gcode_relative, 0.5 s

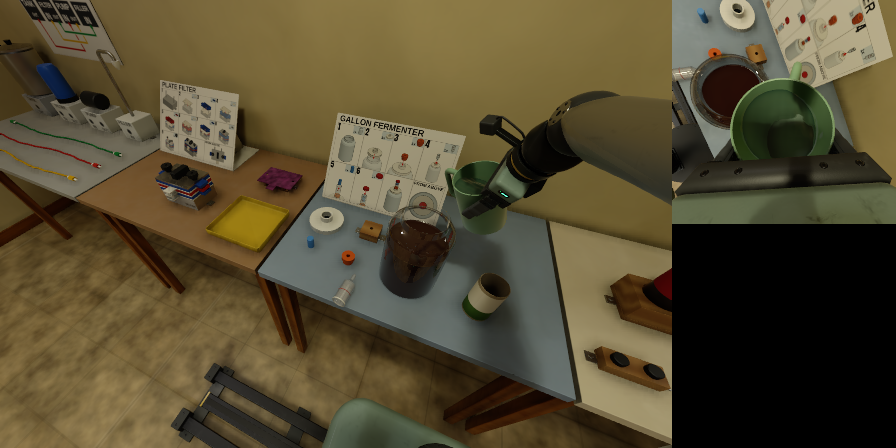R 509 66 301, 40 23 -89, 90 -29 33, 91. Base. Camera 7 181 649, 64 27 -72, 39 -92 0

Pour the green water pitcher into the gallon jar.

G91 G1 X-3.3 Y6.1 Z5.7 A0.0 B0.0 C0.0 S80.9
